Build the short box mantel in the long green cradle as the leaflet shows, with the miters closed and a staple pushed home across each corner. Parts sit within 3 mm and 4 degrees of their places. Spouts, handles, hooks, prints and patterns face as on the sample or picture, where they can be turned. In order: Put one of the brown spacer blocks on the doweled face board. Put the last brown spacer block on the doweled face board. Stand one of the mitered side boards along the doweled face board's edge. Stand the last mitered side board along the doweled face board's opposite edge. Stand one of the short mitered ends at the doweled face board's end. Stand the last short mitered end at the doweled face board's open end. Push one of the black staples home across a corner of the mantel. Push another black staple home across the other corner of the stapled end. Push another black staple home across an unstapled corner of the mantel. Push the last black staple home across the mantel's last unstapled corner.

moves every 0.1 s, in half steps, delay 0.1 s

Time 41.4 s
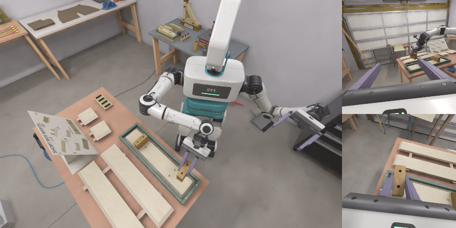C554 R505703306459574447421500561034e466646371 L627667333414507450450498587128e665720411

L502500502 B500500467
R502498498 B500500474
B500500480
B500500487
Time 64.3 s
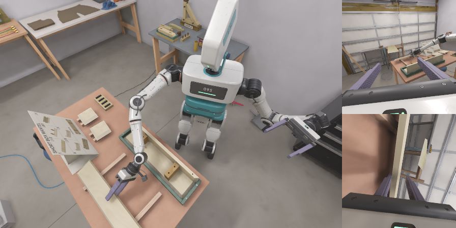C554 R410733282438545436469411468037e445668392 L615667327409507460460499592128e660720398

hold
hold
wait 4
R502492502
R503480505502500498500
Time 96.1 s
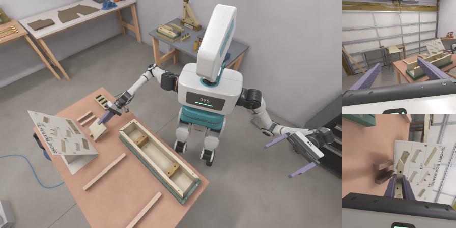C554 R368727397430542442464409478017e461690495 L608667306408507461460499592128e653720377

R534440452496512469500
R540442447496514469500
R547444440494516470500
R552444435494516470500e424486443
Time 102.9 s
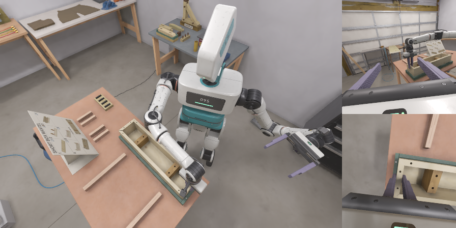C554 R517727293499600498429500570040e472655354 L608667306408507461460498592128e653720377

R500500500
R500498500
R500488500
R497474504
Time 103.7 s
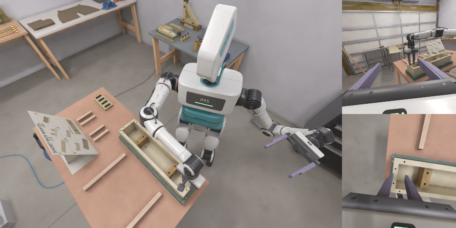C554 R511716299496600496428500570039e464648358 L608667306408507461461498592128e653720377

R427476567495500505500
R422486572495500505492
R420492571497500505500
R420496571497500505500
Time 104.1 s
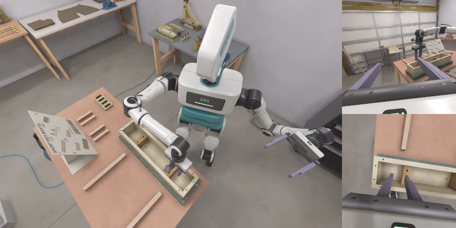C554 R497712312493599492428501570039e448644366 L608667306408507461461498592128e653720377

R420500571497500505500
R418500573497500505500
R418498571499500506500
R418498571499500506500
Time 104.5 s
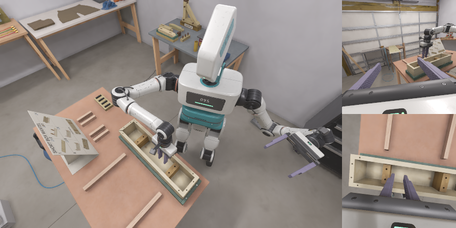C554 R477711329489599487428501570031e428643387 L608667306408507461461498592128e653720377

R418500571497502505500
R416498570497502505500e453510600
R418498571497500505500e459512608
R420498569497500505500
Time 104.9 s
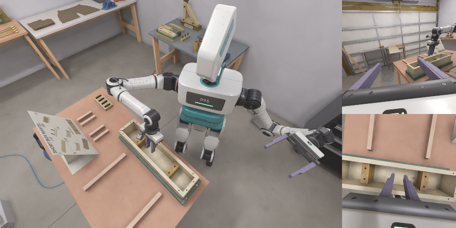C554 R459711345485598484429501570031e417646410 L608667306408507461461499592128e653720377

R418498569497500504500
R416498568497500504500
R416498568499500506500
R417500567499500506500
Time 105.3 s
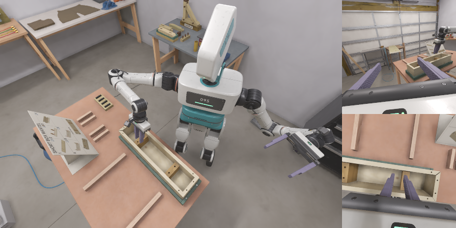C554 R443710359483597481428501570031e413652430 L608667306408507461461498592128e653720377

R417500567497500504500
R418500571497500504500
R421502574497502505500e539546600
R427504577e544552591
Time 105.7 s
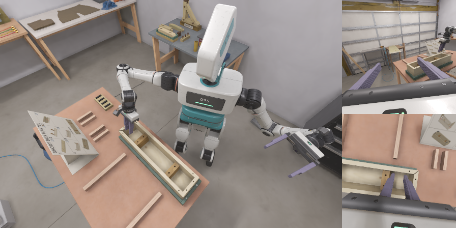C554 R423710376480596478428501570031e420664461 L608667306408507461461498592128e653720377

R428504579497500504500
R428504579497500504500
R430508582499500504500
R428510579499500504500e556534556
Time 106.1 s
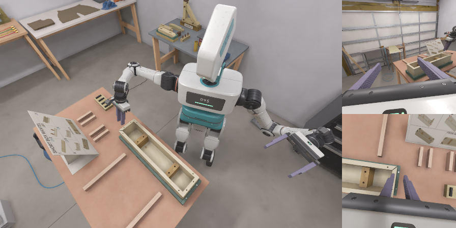C554 R409711391478595476428501570031e429672476 L608667306408507461461499592128e653720377

R428510579499500504500e552534545
R432512580499500504500e549526539
R434516582499500504500e546520534
R435518585499500504500e543516529
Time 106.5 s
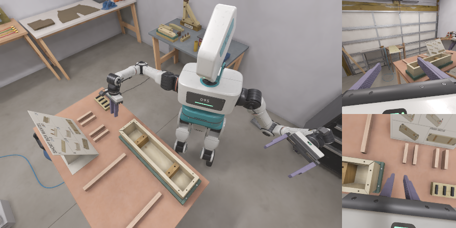C554 R392714412476594475428500570031e444680488 L608667306408507461461498592128e653720377

R437520585e538514524
R441524586500502502500e533512519
R444528584498502502500e529510516
R445530587e524508513
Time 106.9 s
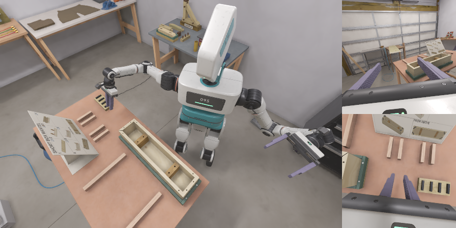C554 R380719428475593474429501570031e449682491 L608667306408507461461498592128e653720377

R447534587500500502500e517508508
R450538584e511508504
R454544574502500502500e504510499
R458548563
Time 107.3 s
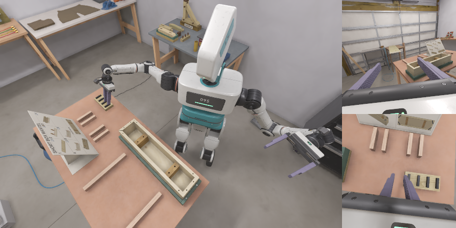C554 R369727447475593473428501570031e453684493 L608667306408507461461498592128e653720377

R468542544
R481530525
R490514510
hold
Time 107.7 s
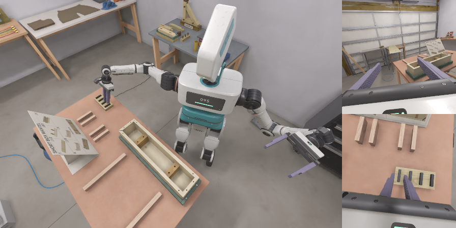C554 R363735456474593473428501570031e452685492 L608667306408507461461499592128e653720377

hold
hold
R498506498
R497514495
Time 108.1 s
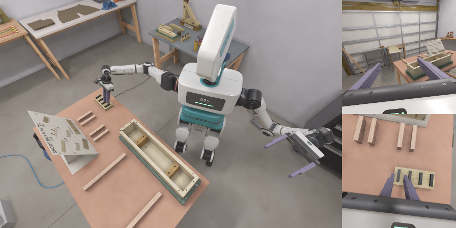C554 R363735456474593473428500570031e452685492 L608667306408507461460498592128e653720377

R495522493
R493530493
R493532493e500516492
R495528495
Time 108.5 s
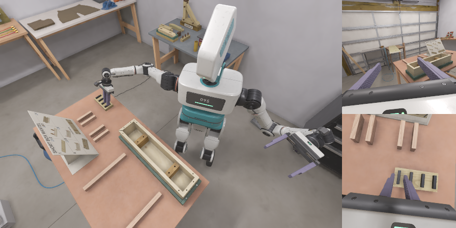C554 R362741454474593473428500570031e452686491 L608667306408507461460498592128e653720377

R496520497
R496512497
R498506498
R500502500
